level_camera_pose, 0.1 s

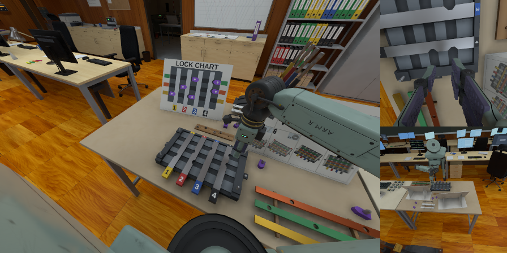R 186 400 291, 0 100 0, 54 0 84, 28. Base. Camera 514, 0 68 73, 100 0 0
R546600323500600500554500584028 B500500500

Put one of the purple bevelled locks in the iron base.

R553600323500600500580500560028
